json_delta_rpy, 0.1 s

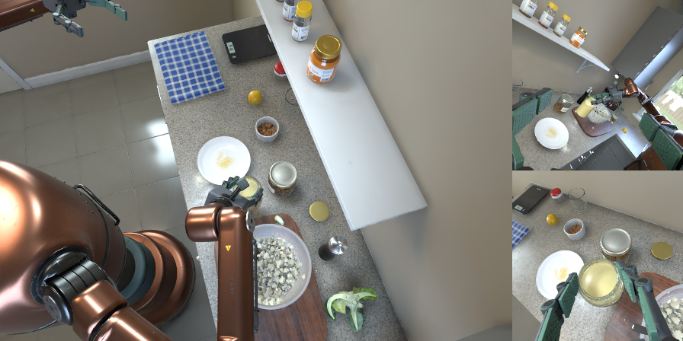R 434 -428 248, 64 0 -77, 0 -100 0, 66. L 605 95 462, -12 -99 -7, -92 9 39, 138. Camera 177 -589 1156, 32 17 -93, 47 -88 1

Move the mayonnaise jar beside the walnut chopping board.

{"right": {"position": {"x": 0.5, "y": 2.8, "z": -19.0}, "rotation": {"roll": -0.1, "pitch": 0.1, "yaw": 2.2}, "grip": 0.41}, "left": {"position": {"x": 0.0, "y": -0.1, "z": 0.0}}}
